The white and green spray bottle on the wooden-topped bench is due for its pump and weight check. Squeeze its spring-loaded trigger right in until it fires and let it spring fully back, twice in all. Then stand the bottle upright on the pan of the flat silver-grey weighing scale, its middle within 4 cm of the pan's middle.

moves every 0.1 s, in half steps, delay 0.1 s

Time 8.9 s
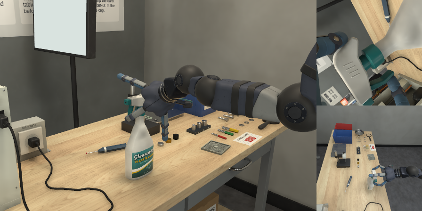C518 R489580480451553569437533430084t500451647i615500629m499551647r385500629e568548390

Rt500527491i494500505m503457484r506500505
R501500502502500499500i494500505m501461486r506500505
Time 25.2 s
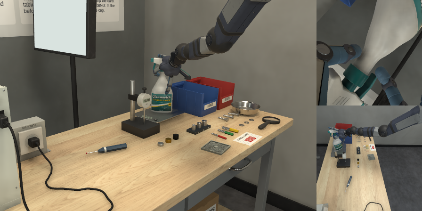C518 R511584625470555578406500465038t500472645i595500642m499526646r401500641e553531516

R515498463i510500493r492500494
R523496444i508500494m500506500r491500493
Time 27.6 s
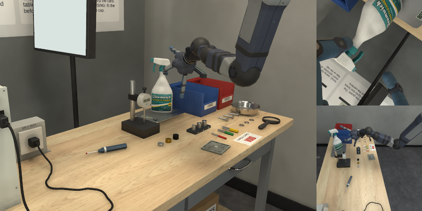C518 R523575593471555578406500465065t500460646i615500629m500541647r388500631e566550483

done
